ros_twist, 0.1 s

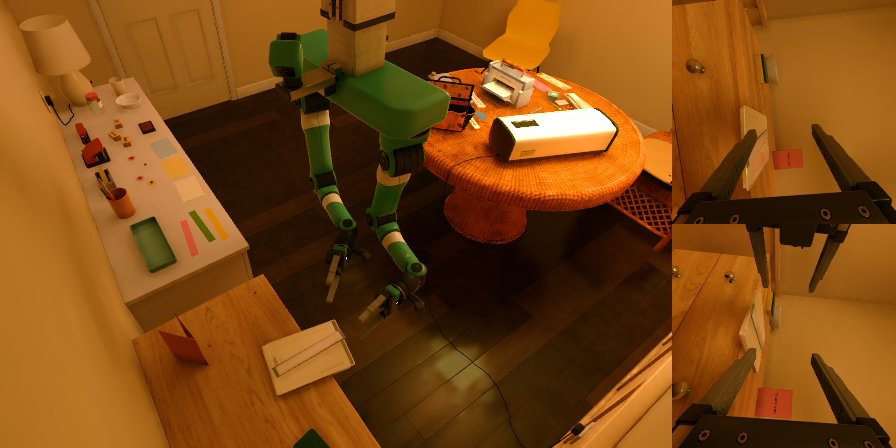R 284 244 985, 79 61 0, 0 0 100, 80. L 290 392 984, 99 13 0, 0 -1 100, 80. Base. Camera 694 785 1980, -43 -54 -73, -78 62 0

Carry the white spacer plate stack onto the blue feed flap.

right_twist: {linear: {x: 0.000, y: 0.000, z: -0.088}, angular: {x: 0.00, y: 0.00, z: 0.00}}
right_gripper: {position: 0.080}
left_twist: {linear: {x: 0.000, y: 0.000, z: -0.086}, angular: {x: 0.00, y: 0.00, z: 0.00}}
left_gripper: {position: 0.080}
cmd_vel: {linear: {x: 0.000, y: 0.000}, angular: {z: 0.00}}
